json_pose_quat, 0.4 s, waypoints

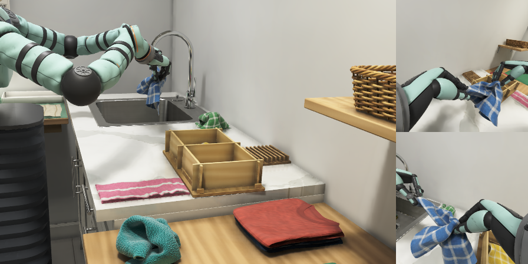R 524 -91 236, 10 60 -80, 99 -3 9, 0, tips 10 31 106, 14 43 106, 6 43 108. L 536 33 253, -20 -76 -62, -97 26 -1, 0, tips 13 -33 106, 18 -45 106, 4 -40 106. Base. Camera 167 -1450 443, 33 90 -27, 94 -34 3
{"right": {"position": [0.524, -0.091, 0.236], "rotation": [0.188, -0.671, -0.669, -0.259], "gripper": 0.000, "thumb": [0.010, 0.031, 0.106], "index": [0.014, 0.043, 0.106], "middle": [0.006, 0.043, 0.108]}, "left": {"position": [0.536, 0.033, 0.253], "rotation": [0.345, 0.546, -0.714, 0.270], "gripper": 0.000, "thumb": [0.013, -0.033, 0.106], "index": [0.018, -0.045, 0.106], "middle": [0.004, -0.040, 0.106]}, "base": [0.000, 0.000, 0.000]}

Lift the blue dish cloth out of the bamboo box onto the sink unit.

{"right": {"position": [0.524, -0.091, 0.235], "rotation": [0.192, -0.671, -0.667, -0.260], "gripper": 0.001, "thumb": [0.014, 0.054, 0.099], "index": [0.017, 0.029, 0.100], "middle": [0.004, 0.033, 0.103]}, "left": {"position": [0.536, 0.033, 0.254], "rotation": [0.340, 0.549, -0.715, 0.268], "thumb": [0.014, -0.051, 0.100], "index": [0.017, -0.036, 0.103], "middle": [0.004, -0.035, 0.104]}}
